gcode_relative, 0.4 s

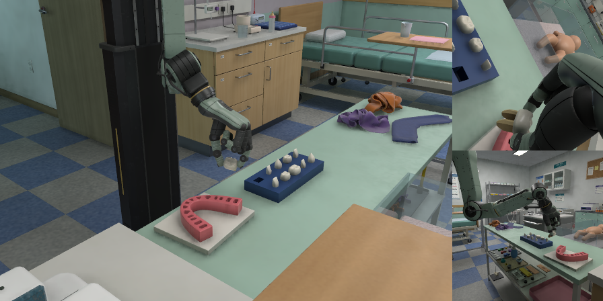R 506 -175 133, 14 -19 -97, 86 51 3, 18, tips 19 31 149, 20 81 150, 8 54 76, -13 52 67. Camera 1185 -882 605, -64 65 -41, 71 70 0

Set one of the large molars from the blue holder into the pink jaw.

G91 G1 X14.2 Y-11.4 Z2.7 A-13.0 B-9.1 C1.5 S2.5
